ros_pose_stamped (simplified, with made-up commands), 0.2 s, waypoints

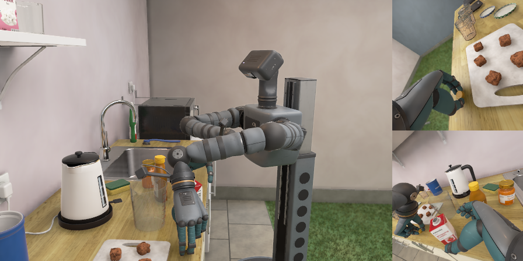R 422 218 95, 33 78 -53, 92 -39 0, 82, tips 15 -2 125, 21 95 126, 4 95 125, -12 96 122, -28 95 107. L 518 440 15, 0 0 -100, -3 -100 0, 15, tips 16 -33 123, 24 -63 125, 6 -63 125, -10 -43 55, -22 -42 51. Camera 700 1120 474, -29 -93 -23, -95 30 0
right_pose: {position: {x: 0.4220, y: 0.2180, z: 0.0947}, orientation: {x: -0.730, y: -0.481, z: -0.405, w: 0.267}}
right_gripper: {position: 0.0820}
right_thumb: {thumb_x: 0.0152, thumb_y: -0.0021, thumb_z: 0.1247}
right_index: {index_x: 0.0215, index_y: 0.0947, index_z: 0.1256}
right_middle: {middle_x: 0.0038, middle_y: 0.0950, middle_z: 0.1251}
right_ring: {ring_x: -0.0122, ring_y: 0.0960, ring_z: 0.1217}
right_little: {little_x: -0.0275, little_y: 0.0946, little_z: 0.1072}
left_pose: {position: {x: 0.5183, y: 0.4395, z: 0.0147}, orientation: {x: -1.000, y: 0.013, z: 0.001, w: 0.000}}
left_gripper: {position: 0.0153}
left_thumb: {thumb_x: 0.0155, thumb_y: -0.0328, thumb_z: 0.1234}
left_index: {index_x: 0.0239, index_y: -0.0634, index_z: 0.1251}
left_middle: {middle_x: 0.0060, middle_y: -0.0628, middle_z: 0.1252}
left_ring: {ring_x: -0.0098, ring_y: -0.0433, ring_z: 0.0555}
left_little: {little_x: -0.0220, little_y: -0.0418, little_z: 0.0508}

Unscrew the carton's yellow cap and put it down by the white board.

right_pose: {position: {x: 0.4129, y: 0.1894, z: 0.1347}, orientation: {x: -0.732, y: -0.479, z: -0.405, w: 0.265}}
right_thumb: {thumb_x: 0.0152, thumb_y: -0.0020, thumb_z: 0.1247}
right_index: {index_x: 0.0214, index_y: 0.0946, index_z: 0.1255}
right_middle: {middle_x: 0.0039, middle_y: 0.0950, middle_z: 0.1251}
right_ring: {ring_x: -0.0122, ring_y: 0.0953, ring_z: 0.1217}
right_little: {little_x: -0.0281, little_y: 0.0968, little_z: 0.1060}
left_pose: {position: {x: 0.5183, y: 0.4396, z: 0.0107}, orientation: {x: -1.000, y: 0.013, z: 0.001, w: 0.000}}
left_gripper: {position: 0.0003}
left_thumb: {thumb_x: 0.0160, thumb_y: -0.0406, thumb_z: 0.1214}
left_index: {index_x: 0.0234, index_y: -0.0582, index_z: 0.1240}
left_middle: {middle_x: 0.0060, middle_y: -0.0591, middle_z: 0.1241}
left_ring: {ring_x: -0.0100, ring_y: -0.0431, ring_z: 0.0556}
left_little: {little_x: -0.0211, little_y: -0.0405, little_z: 0.0521}
